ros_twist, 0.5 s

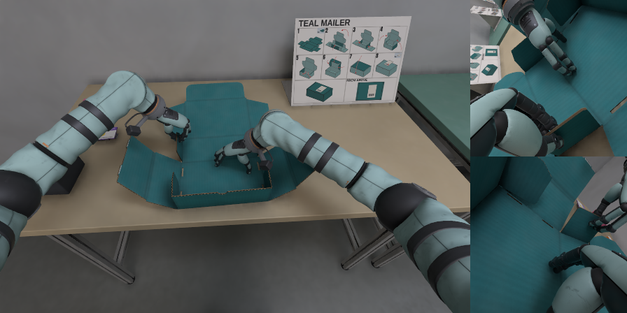R 542 5 13, 1 3 -100, 30 95 3, 81, tips 13 -7 103, 18 90 104, 6 90 106. L 603 165 74, 15 15 -98, -23 97 12, 0, tips 13 -33 103, 18 -42 104, 3 -45 105. Base. Head 0 42. Camera 135 0 526, 66 0 -75, 0 -100 0

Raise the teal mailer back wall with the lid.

right_twist: {linear: {x: -0.001, y: 0.001, z: 0.000}, angular: {x: 0.00, y: 0.00, z: 0.00}}
right_gripper: {position: 0.069}
right_thumb: {thumb_x: 0.000, thumb_y: 0.000, thumb_z: 0.000}
right_index: {index_x: 0.000, index_y: 0.000, index_z: 0.000}
right_middle: {middle_x: -0.001, middle_y: -0.001, middle_z: -0.002}
left_twist: {linear: {x: -0.104, y: -0.038, z: -0.003}, angular: {x: 0.13, y: -0.34, z: 0.32}}
left_gripper: {position: 0.000}
left_thumb: {thumb_x: 0.000, thumb_y: 0.000, thumb_z: 0.000}
left_index: {index_x: 0.000, index_y: 0.000, index_z: 0.000}
left_middle: {middle_x: 0.000, middle_y: 0.000, middle_z: 0.000}
cmd_vel: {linear: {x: 0.000, y: 0.000}, angular: {z: 0.000}}
head: {pan: 0.00, tilt: 0.00}
